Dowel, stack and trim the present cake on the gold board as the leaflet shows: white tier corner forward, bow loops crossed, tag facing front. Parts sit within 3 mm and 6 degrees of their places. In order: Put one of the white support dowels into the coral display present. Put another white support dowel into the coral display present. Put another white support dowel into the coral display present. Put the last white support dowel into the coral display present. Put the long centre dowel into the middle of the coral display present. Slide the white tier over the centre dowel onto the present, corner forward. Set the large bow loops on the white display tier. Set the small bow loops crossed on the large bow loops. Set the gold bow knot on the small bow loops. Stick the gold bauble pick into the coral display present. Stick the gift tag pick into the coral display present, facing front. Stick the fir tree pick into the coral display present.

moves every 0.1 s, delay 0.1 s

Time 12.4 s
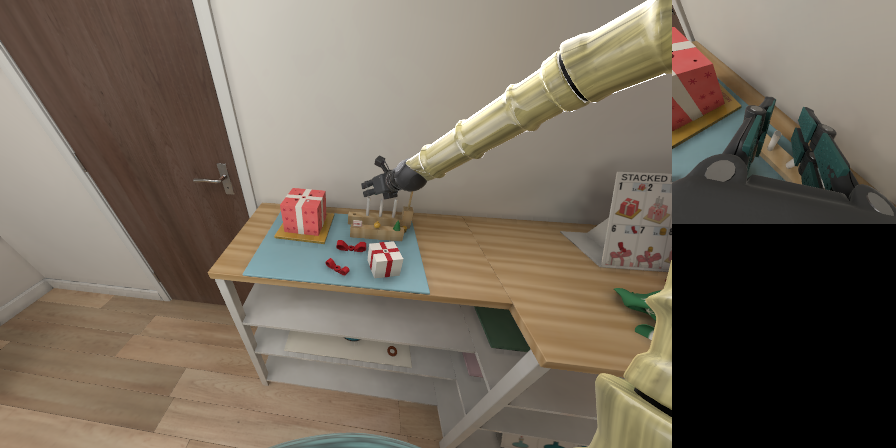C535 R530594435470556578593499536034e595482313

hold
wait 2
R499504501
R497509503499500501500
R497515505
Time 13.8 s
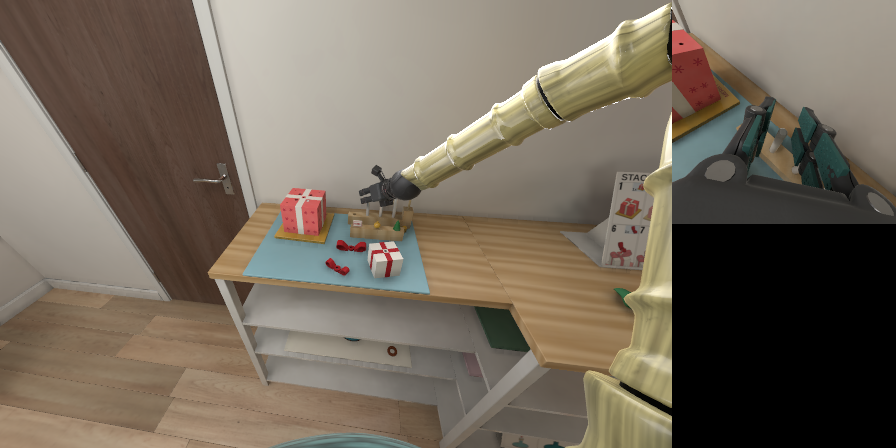C535 R529602437470556577593500537033e597489320

hold
hold
hold
hold
R499495500
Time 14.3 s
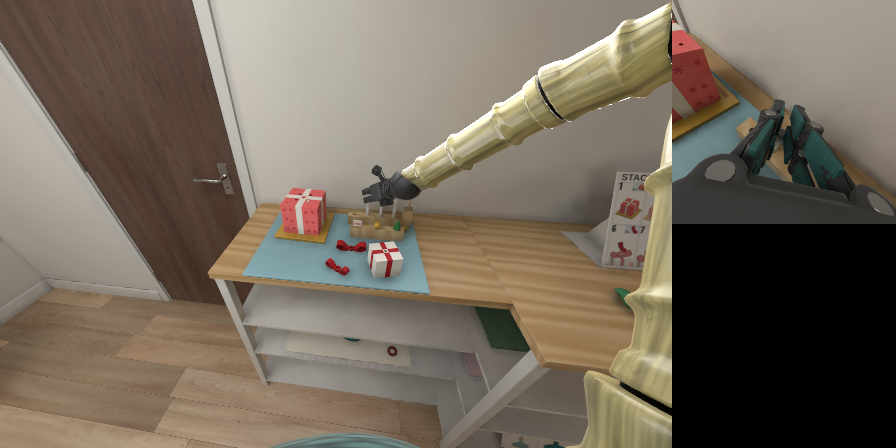C535 R529602437470556577593500536011e597489320

R499488500
R499477499e491484486
R499467499e487479481
R497461499e486477477
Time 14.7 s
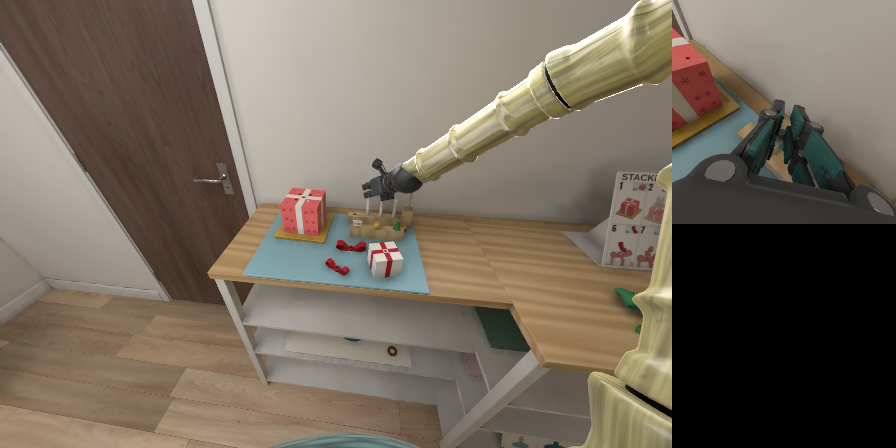C535 R528593437469556577593500537011e593483314

R495460499e484477477
R485462498500499500500e476477480
R472466496e468478484
R461473494500499499500
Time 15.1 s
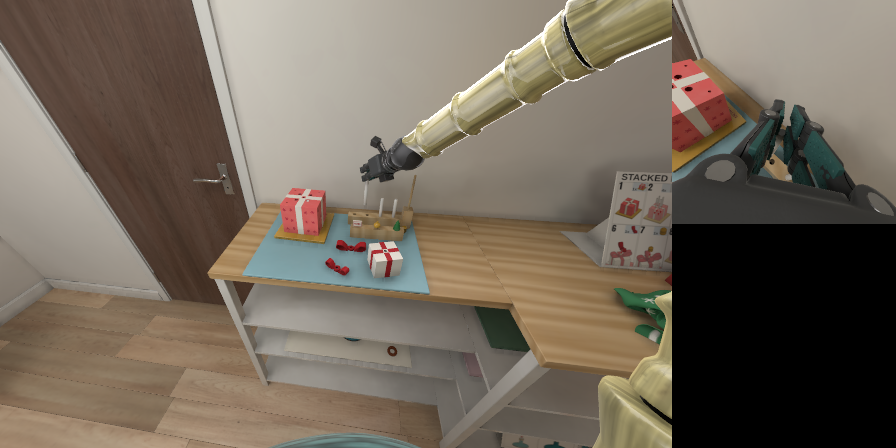C535 R522577436469556577593501537011e583473305

R454478494500499499500
R451482493500498500500
R450486493
R450488493501499500500
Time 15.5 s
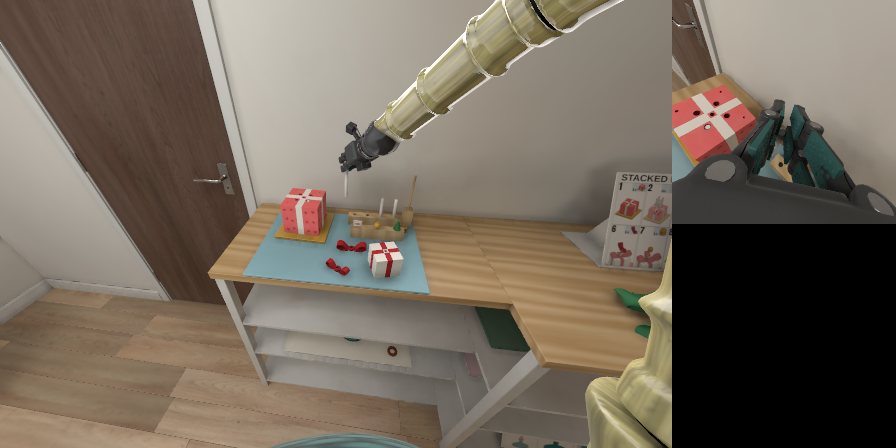C535 R501569434467556576592500539011e564467302

R449490493501499500500
R449492492500498500500
R450495492
R455498494500499500500
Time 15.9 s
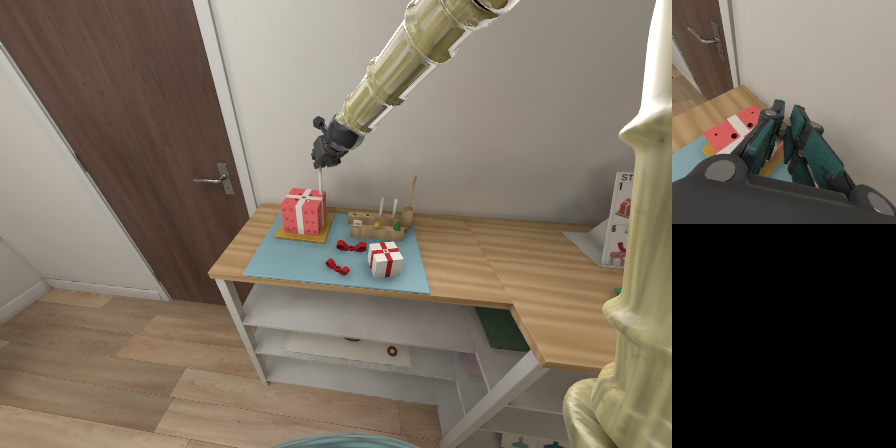C535 R479565431466556576591500541011e545465299

R459500494
R467503495501499500500
R476505496501499500500
R486506498500499500500
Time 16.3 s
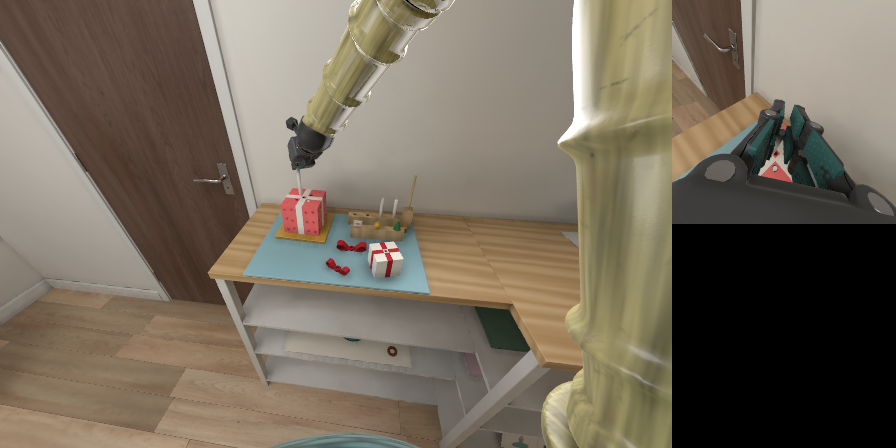C535 R465567429466556576591499542011e532466298

R493505499
R497503499
hold
hold
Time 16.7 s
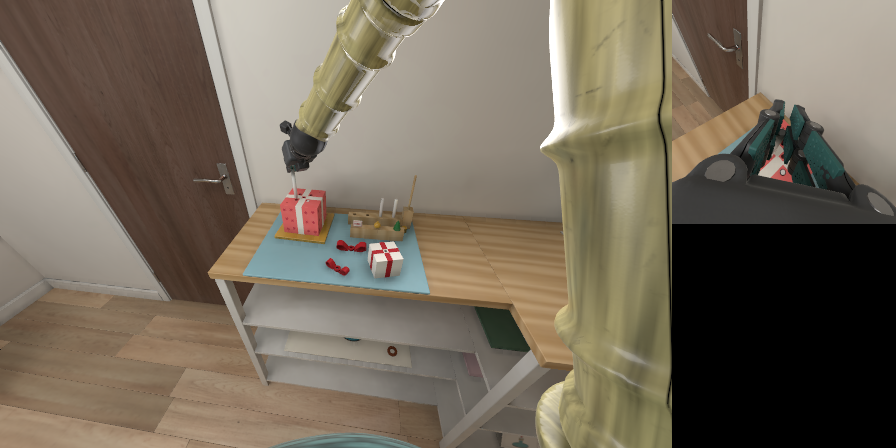C535 R462568428465556575591499542011e531466299

hold
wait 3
R500501500
R501503500
R501505500
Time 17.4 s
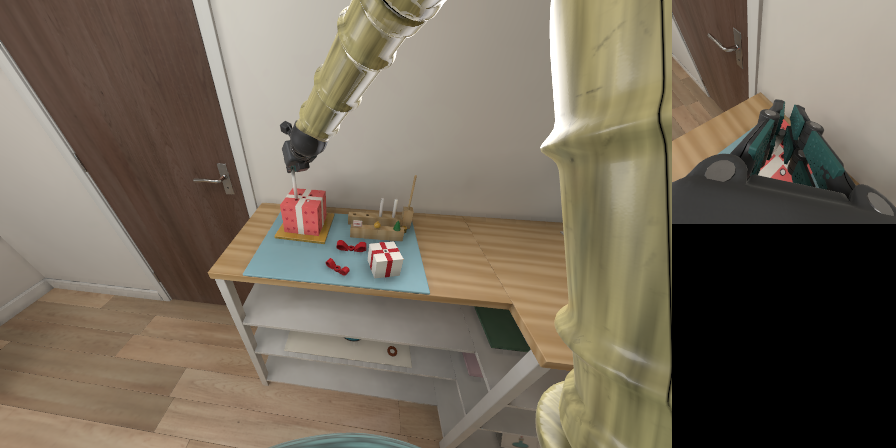C535 R463569428465556575591499542011e532467300

R500507500
R499508500
R500511500
R500519500
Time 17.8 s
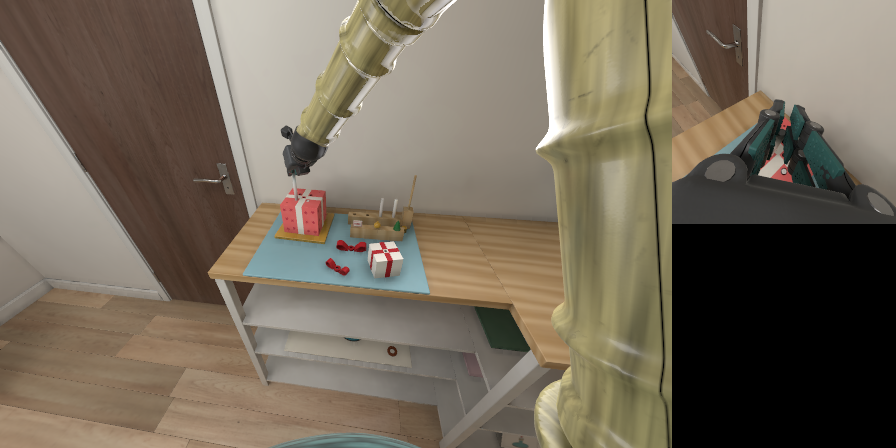C535 R463573428465556575591499543011e533468303

R500527500
R500532500e507513522
R500533500e506515523
R500528500e506513520
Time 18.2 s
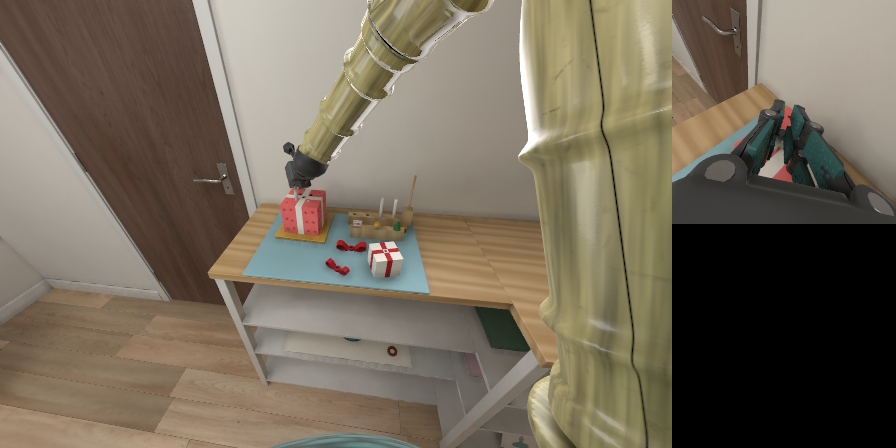C535 R463586428465556575591499542011e535473312

R500522500e505511516
R500514500e503507511
R500508499
R500503499
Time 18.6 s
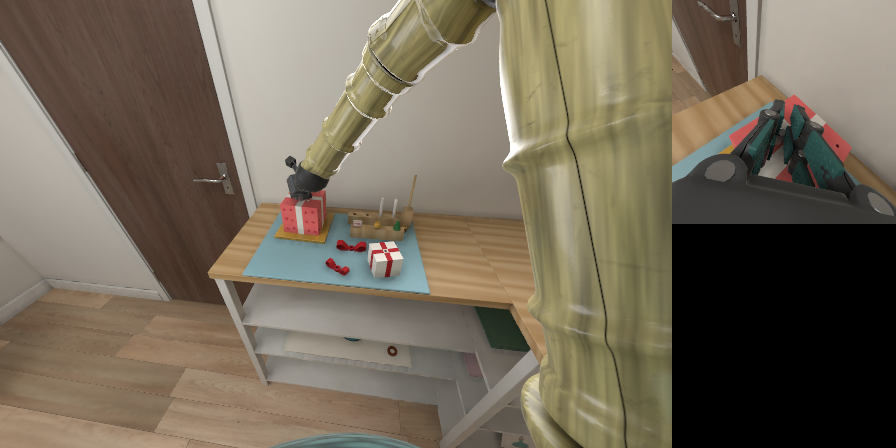C535 R463593428465556575591499543011e537477317

hold
hold
R500500500500500500519
hold
hold
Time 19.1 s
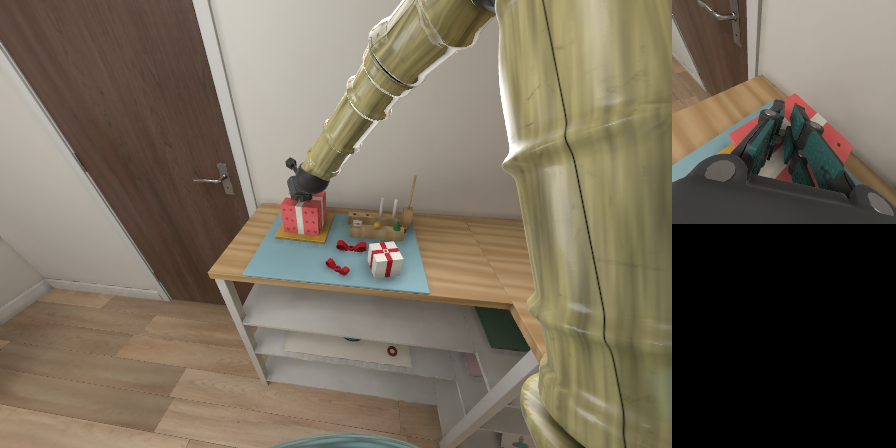C535 R463593428465556575591499543018e537477317

hold
hold
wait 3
R502497500
R507494500
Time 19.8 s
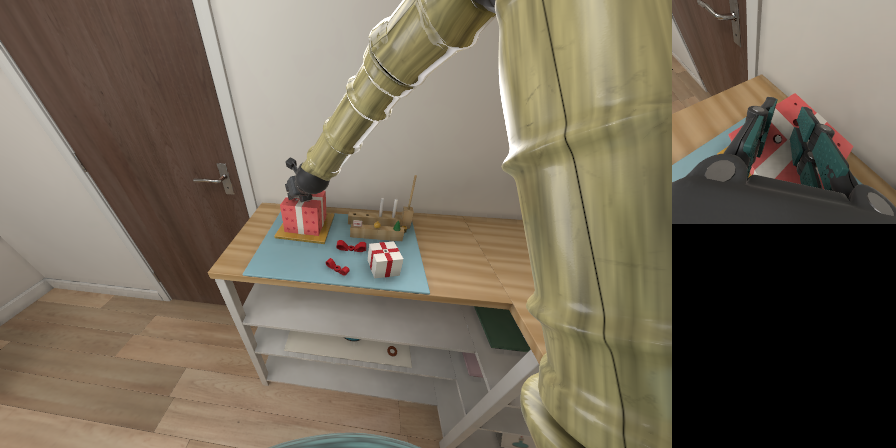C535 R463593428465556575590499543030e538477317

R519493501500501500500
R530494501
R541495502500502500500
R548496503500502500500e536496496
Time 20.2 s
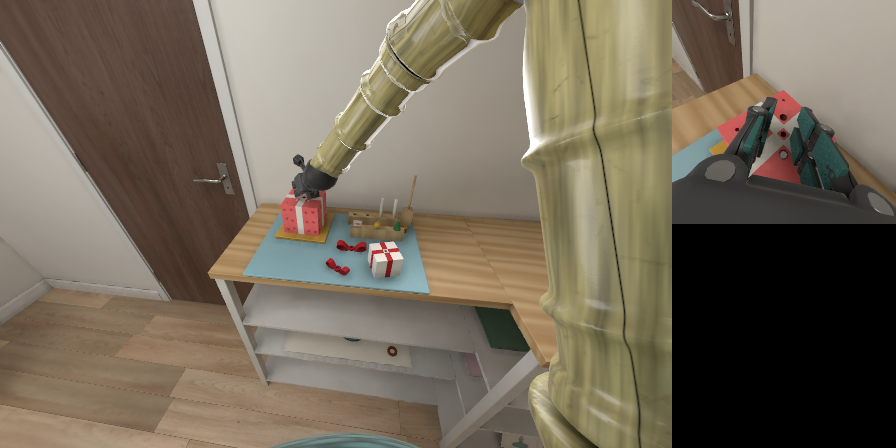C535 R473590429466556576591499541030e548475316

R551497503500502500500
R551498503499502500500
R551499504499503500500
R550499503500503500503
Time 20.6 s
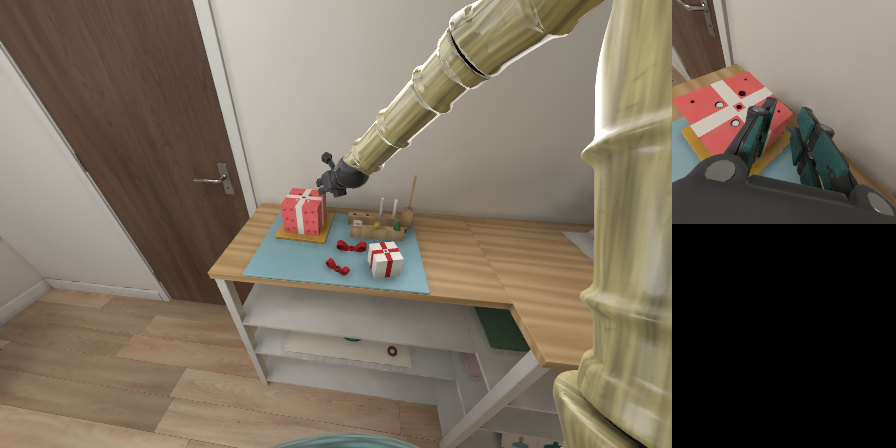C535 R495589430468556577592500538030e567475314

R550499503500502500500e537502492
R551500503500502500503e536503492
R550502503500503500500e537505492
R549502503500503500500
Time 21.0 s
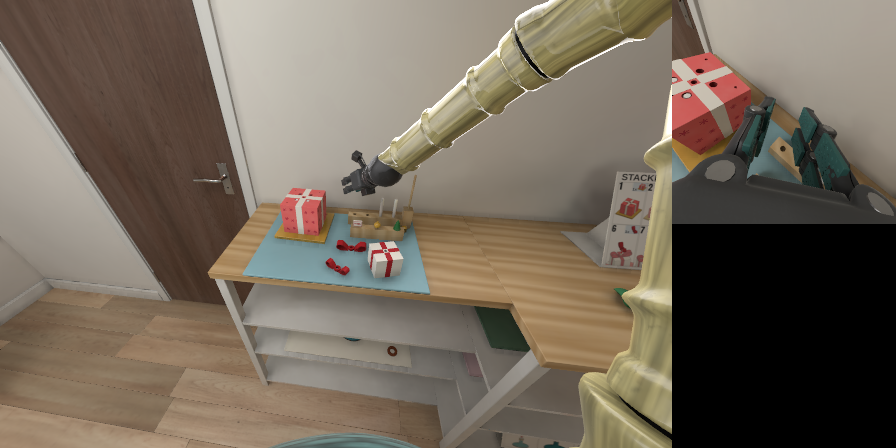C535 R518589431471556578594500535035e584477310

R544503503
R538505502500502499500
R531507502
R522507501500502500500
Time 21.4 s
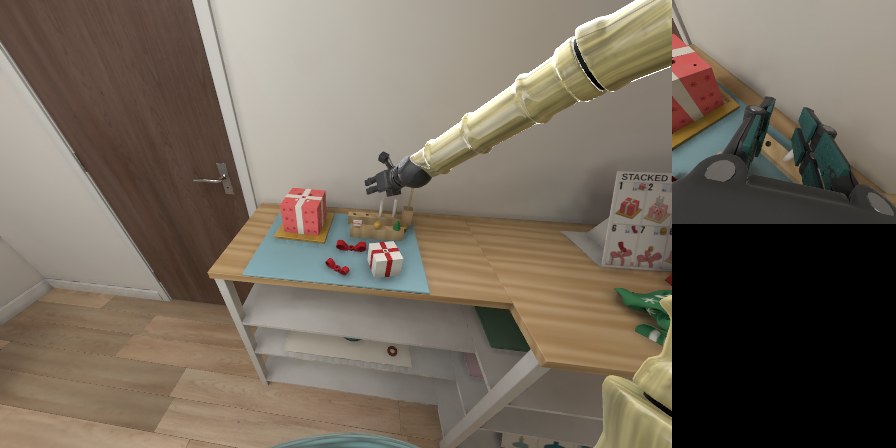C535 R536591432474556579595499532035e598480308

R514506501
R507506500
R502503500
hold
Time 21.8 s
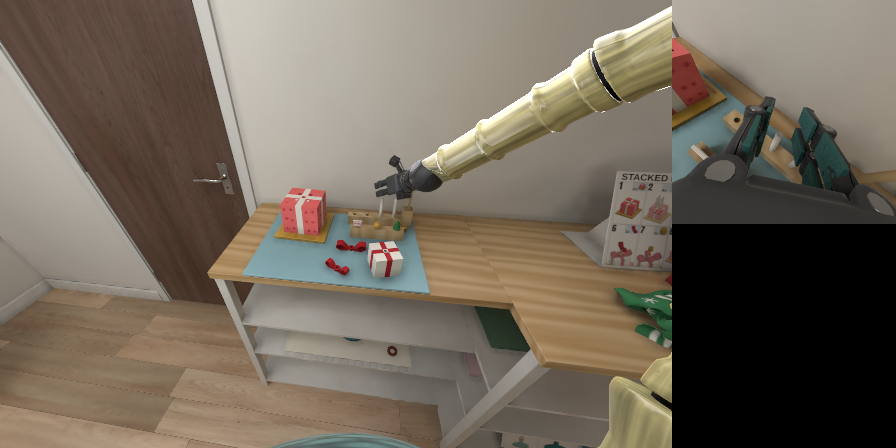C535 R542593433474556579595500531035e602482308

hold
hold
hold
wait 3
R499505502
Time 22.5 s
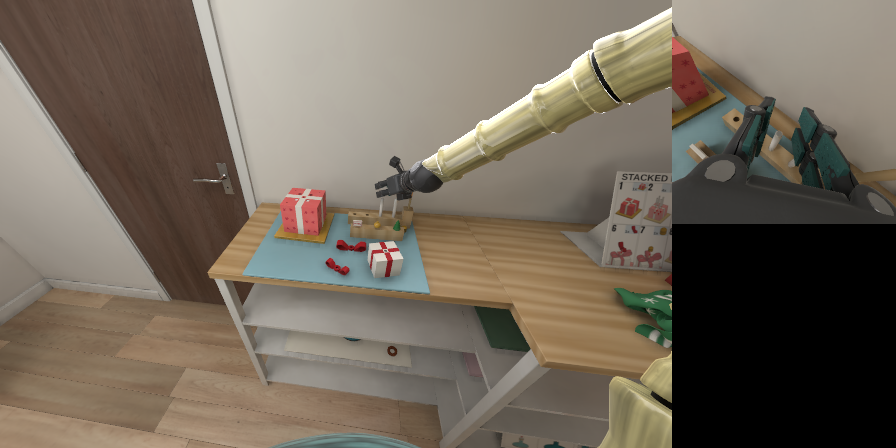C535 R542593433474556579595500531035e602482308

R499510503
R499515505
R499517507e498509514
R498514505e497507512
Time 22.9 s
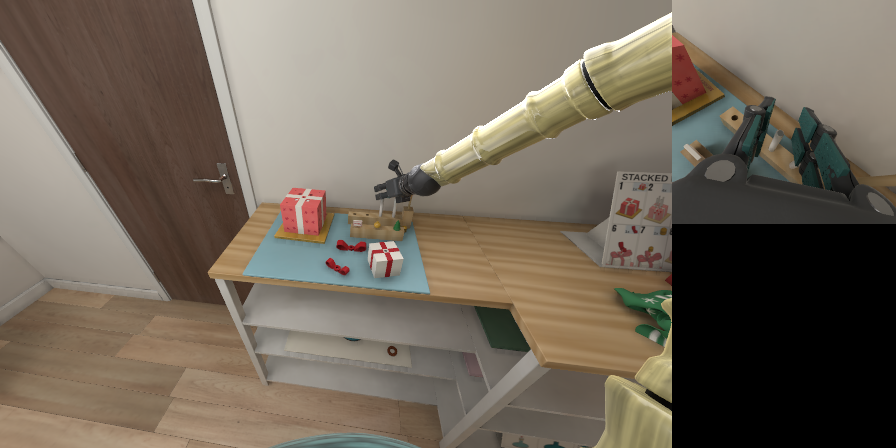C535 R542598435474556579595500531035e602486313

R498509503e500506507
R499504500e501503504
Re501501501
hold
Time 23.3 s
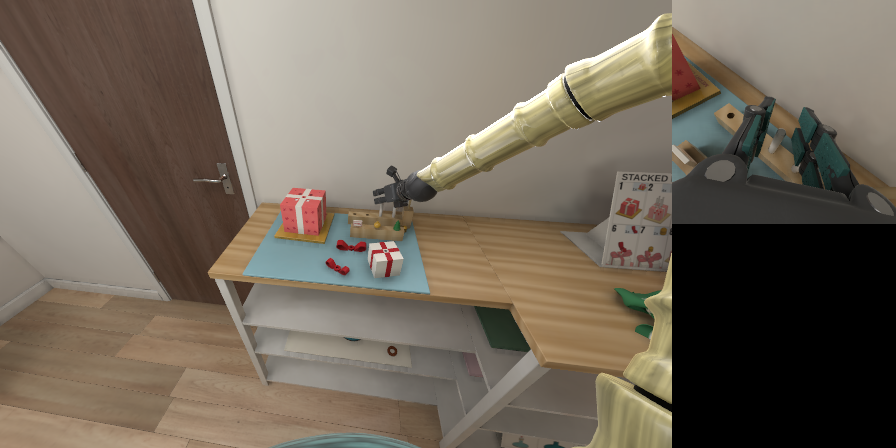C535 R541602436474556579595500531035e602488315

hold
R499499500500500500475
hold
R500500500
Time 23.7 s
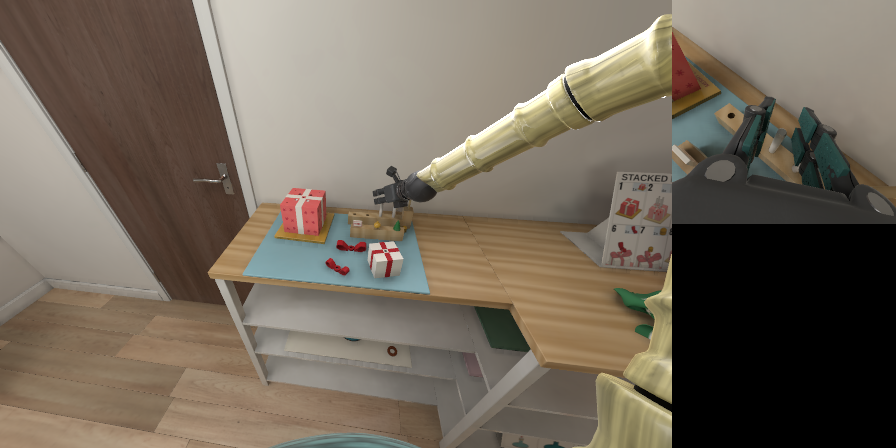C535 R541602436474556579595500531020e602488315

hold
hold
hold
R499495500
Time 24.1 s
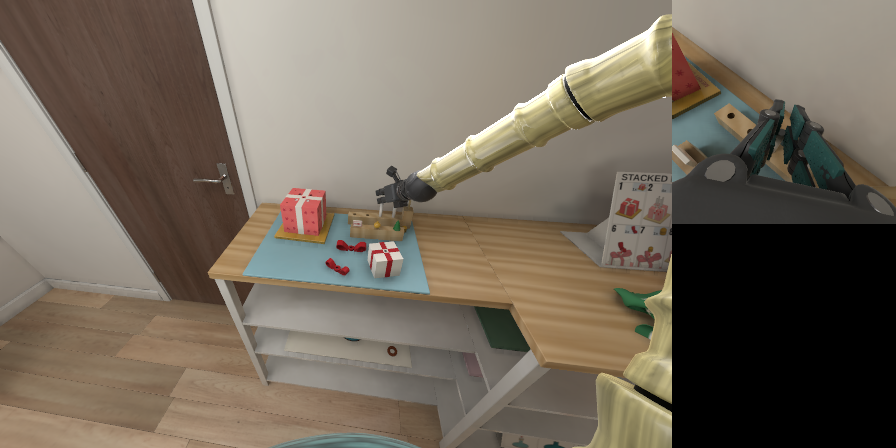C535 R541602436474556579595500531011e602488315

R499488500
R499477499
R499468499
R498462500
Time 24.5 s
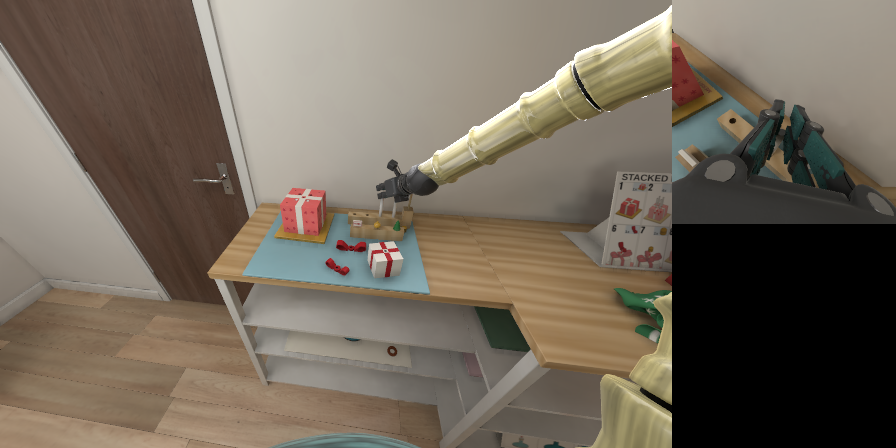C535 R541593436474556579595500531011e599482310

R495463500
R485467500
R473472501
R462476501500499499500
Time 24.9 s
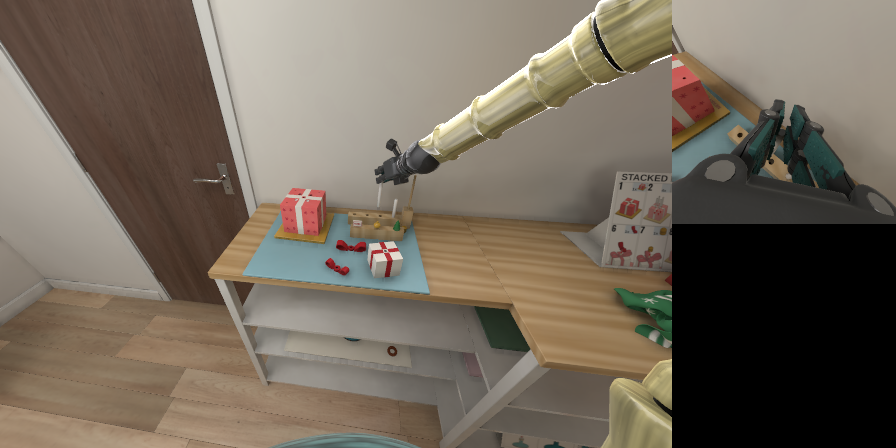C535 R535579436474556579595500531011e589473303

R454479500
R451482500500499500500
R450484500500499500500
R449487500500498500500
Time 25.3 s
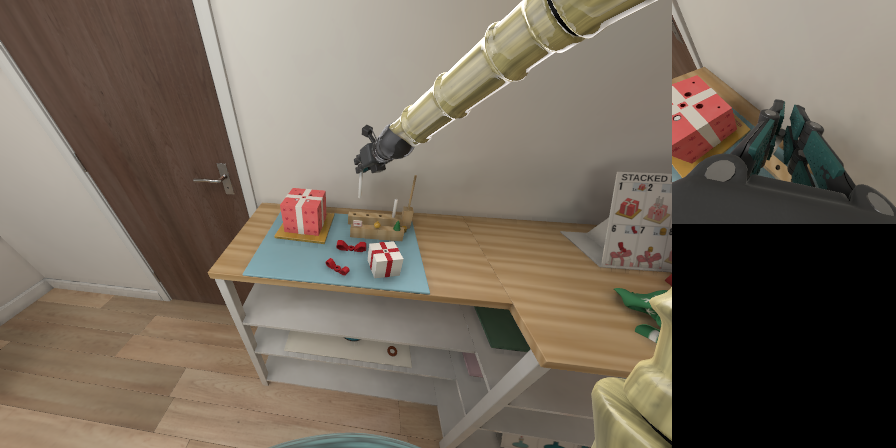C535 R514571436473556578595499533011e569467302

R449488501
R449490501500499500500
R450492500500499500500
R453495499
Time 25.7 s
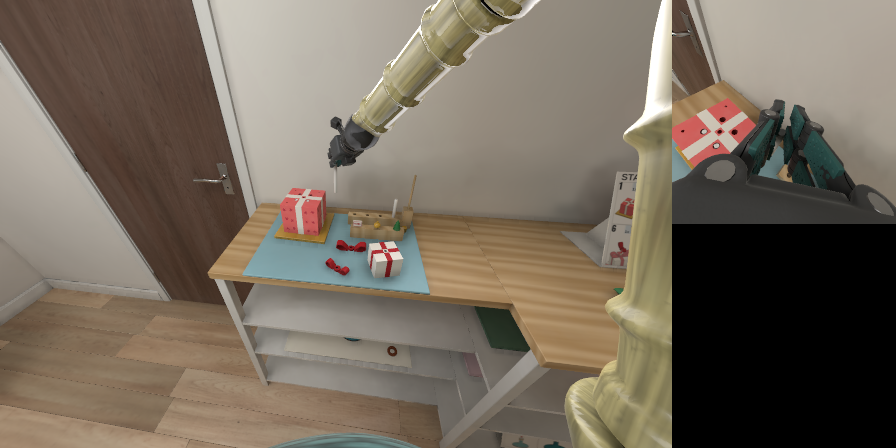C535 R492566437472556578594499534011e548466301

R459498500500499500500
R467501500e470503500
R475503500501499500500e478504501
R485505500
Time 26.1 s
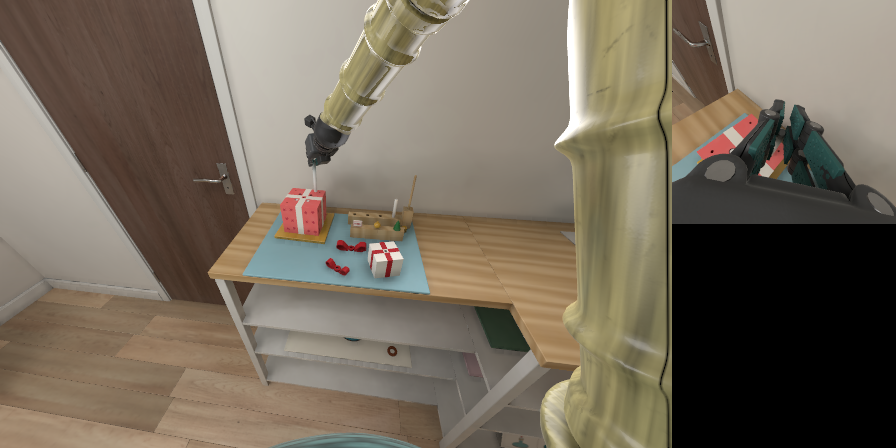C535 R477567437471556577594499535011e534467301

R493505500
hold
hold
R499500499
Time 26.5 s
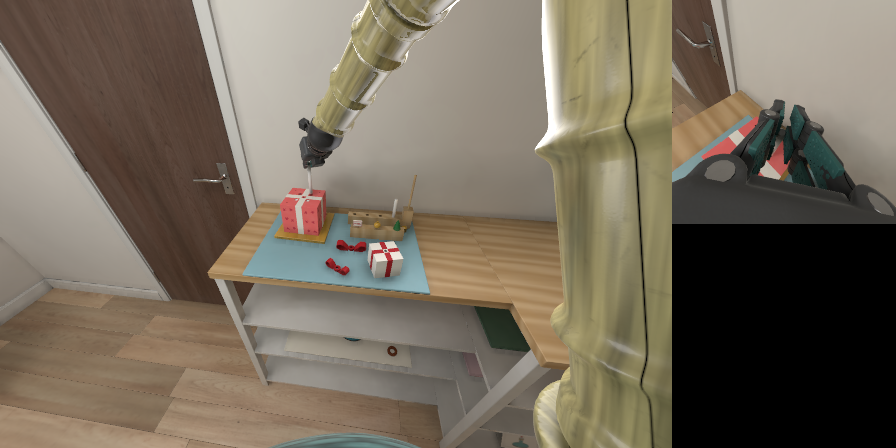C535 R475568437471556578593499536011e532467302

hold
R500500500
hold
hold
hold
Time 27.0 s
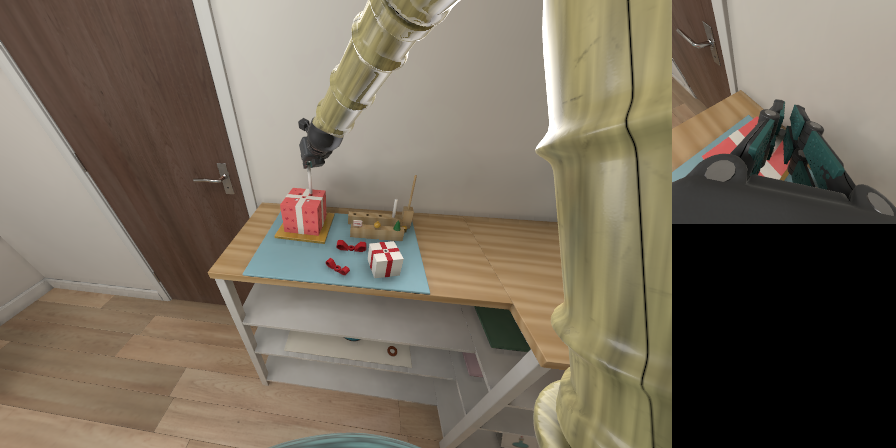C535 R475568437471556578593499536011e532468302

R500501500
R500503500
R500505500
R499507500
R499509500
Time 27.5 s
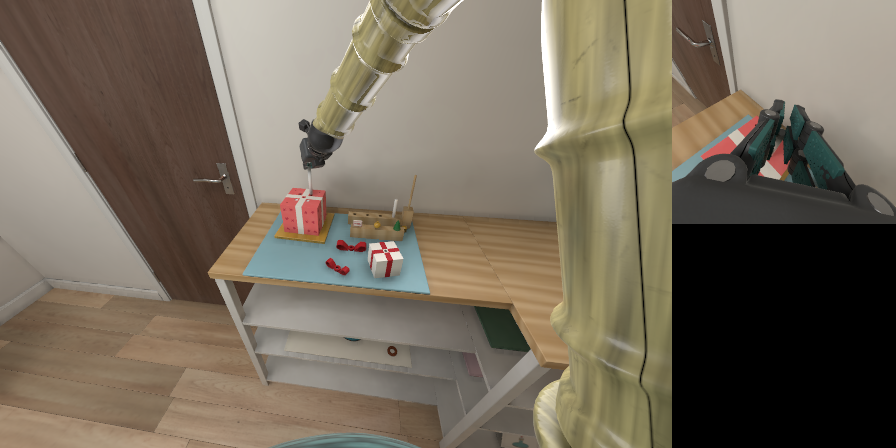C535 R475570437471556578593499536011e533468303

R500511500
R500519500
R500527500e514511521
R500532500e516513524
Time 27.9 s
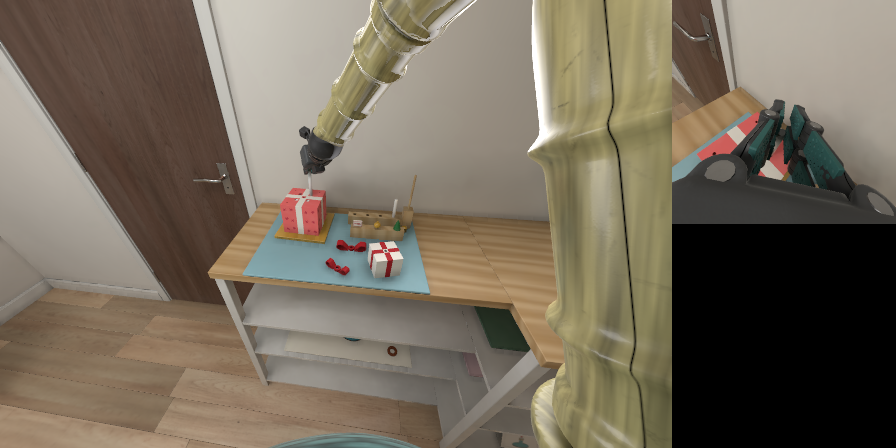C535 R475577437471556578593499536011e536471309

R501533500e512514524
R500528500
R500522500
R500515499
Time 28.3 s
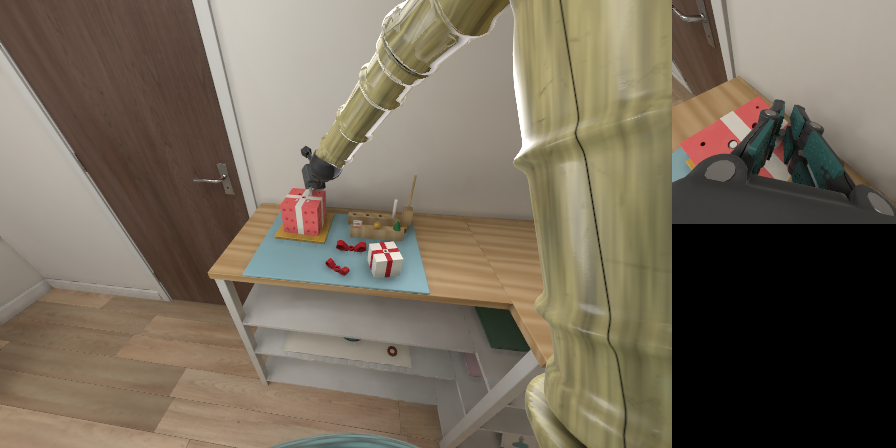C535 R475590437471556578593499536011e540477318

R500508499
R500503500
hold
hold
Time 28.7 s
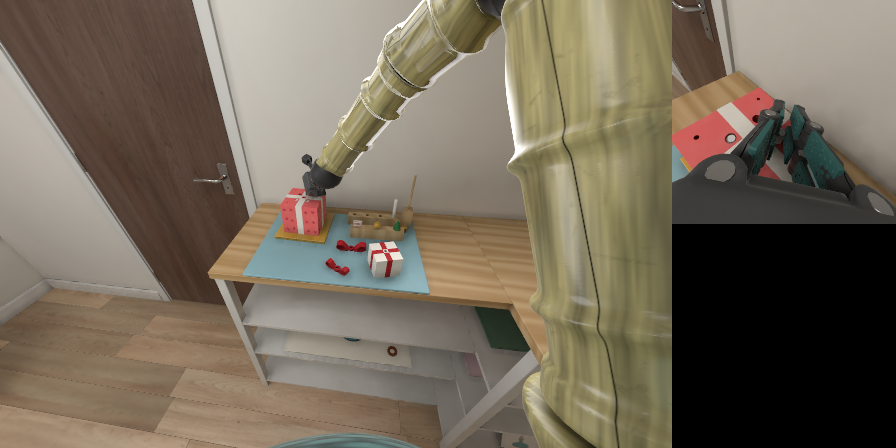C535 R475593437471556578593499536011e541479320

hold
R500499499500500500519
hold
hold
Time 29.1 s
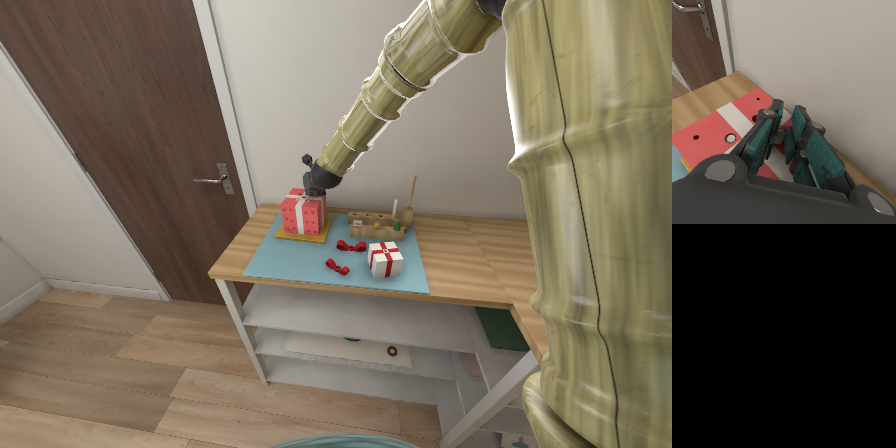C535 R475593437471556578593499536031e541478320

hold
hold
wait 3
R502497500
R507494500500501500500
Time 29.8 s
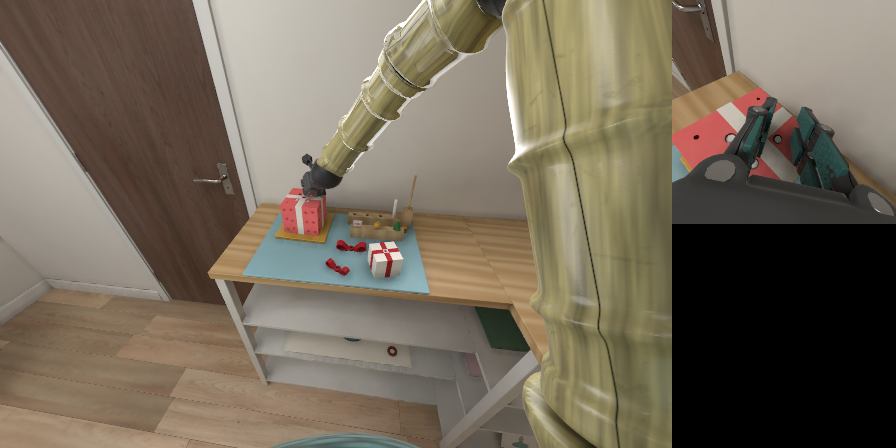C535 R475593437471556578593499536030e541478319

R518493498500503500500
R529494497500504500500
R540496497499505500500e518492490
R548497497499507500500e520492489
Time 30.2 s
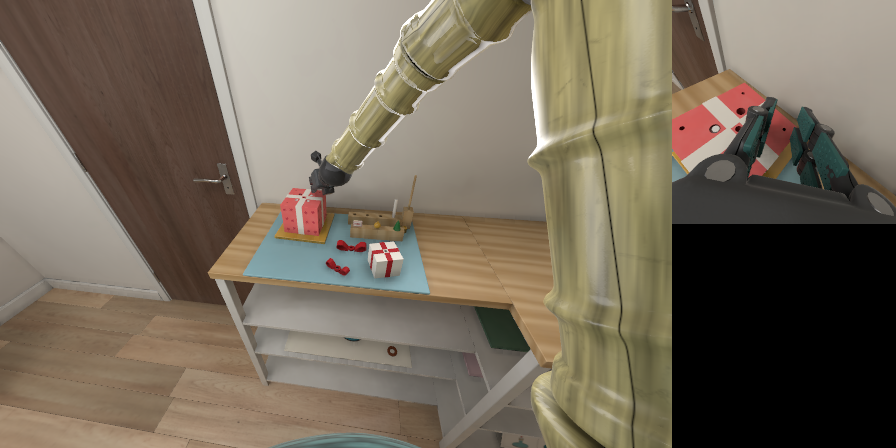C535 R488590436475556579595499530030e547475316

R550497496500507500500e523492489
R551497496500507500500e523493490
R551498496500507500500e522494490
R551499497500507500497e521495491
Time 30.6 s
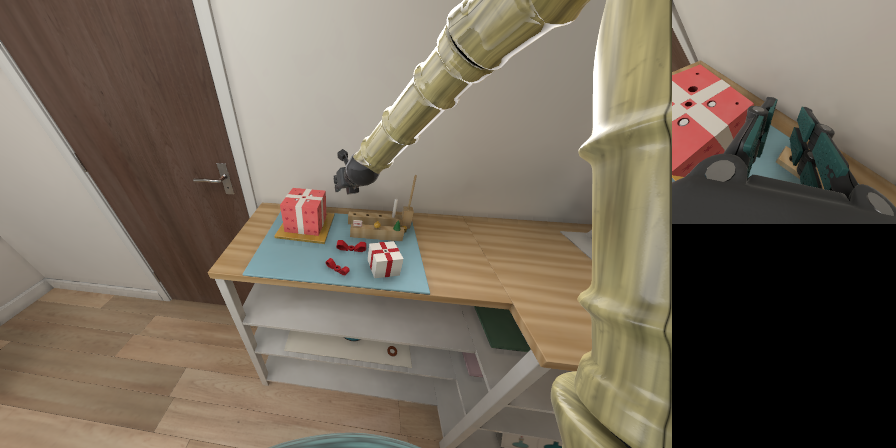C535 R510589434483556581598500520030e558472311

R550500497500507500497e521496491
R550500497500508500500e521497491
R550502496500508500500e521498492
R548502496500507499500
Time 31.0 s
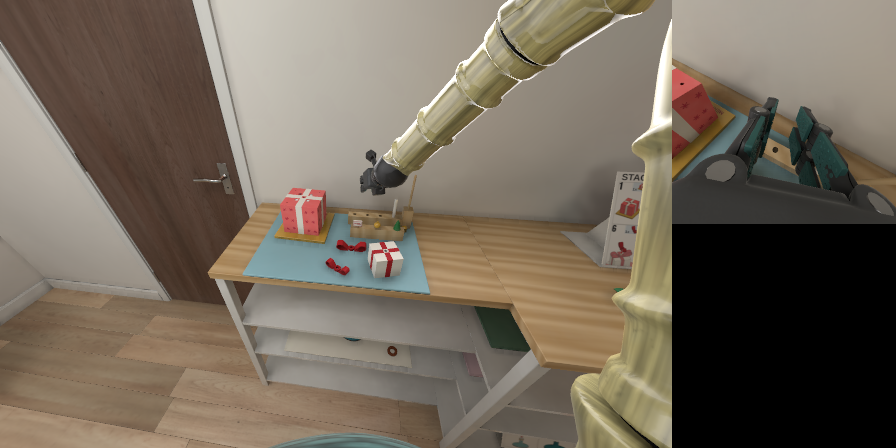C535 R532589433492556583600500510027e569471307

R544503497500506499500
R538505497500506500500
R530506498500505500500
R523507499500504500500
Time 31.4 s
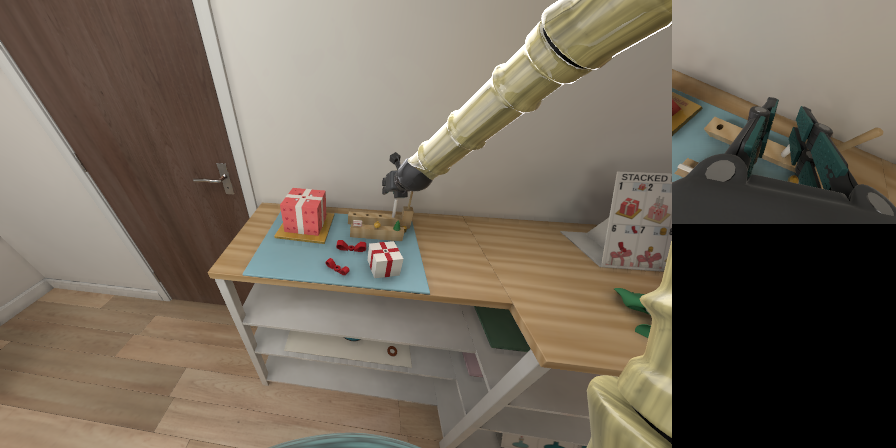C535 R549591431499556583600500501027e578472306

R514507499e502502502
R506506499e498501503
R501503499500501499500e498500502
hold
